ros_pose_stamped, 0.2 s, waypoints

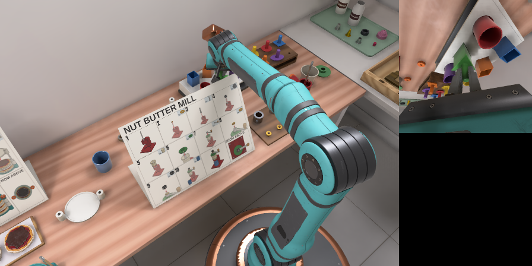R 602 -283 129, 29 -33 -90, 76 65 1, 14. Base. Camera -11 463 1006, 42 -43 -80, -72 -70 0
pose: {position: {x: 0.6018, y: -0.2829, z: 0.1288}, orientation: {x: 0.411, y: 0.883, z: -0.090, w: 0.207}}
gripper: {position: 0.0145}
base: {forward: 0.0000, left: 0.0000, turn_left: 0.000}

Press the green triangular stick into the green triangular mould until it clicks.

pose: {position: {x: 0.6021, y: -0.2834, z: 0.1276}, orientation: {x: 0.411, y: 0.884, z: -0.089, w: 0.206}}
gripper: {position: 0.0096}
base: {forward: 0.0000, left: -0.0001, turn_left: 0.000}
